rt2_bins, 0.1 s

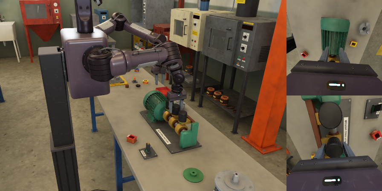R 546 3 184, 0 1 -100, -100 0 0, 56. L 548 242 269, 1 0 -100, 100 -1 1, 34. Base. Camera -99 -1091 850, 34 84 -42, 93 -36 1

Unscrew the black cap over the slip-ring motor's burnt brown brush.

0 128 128 128 128 128 86 125 128 128 128 128 128 128 177 128 128 128
